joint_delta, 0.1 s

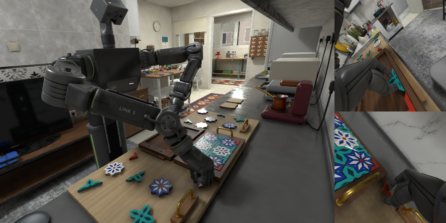R joints 86 33 -110 71 69 -36 41, 667 -178 931, 0 0 -100, 97 23 0, 10, tips 13 23 105, 13 55 105, 5 36 62, -8 34 55, -18 33 50. L joints 100 36 -127 118 98 -23 -19, 387 35 941, -2 1 -100, -1 100 1, 7, tips 12 -25 105, 13 -54 105, 6 -36 58, -8 -34 52, -18 -33 47. Torso joints 778. Base. Camera 844 -537 1294, -59 73 -34, 79 61 -5

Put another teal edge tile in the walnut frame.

R496501501498499510494492t500507499i500497500m500500500r500500500l500500499 L499498499500496502504498t501500500i500501500m500500501r500500500l500500500 B500500500
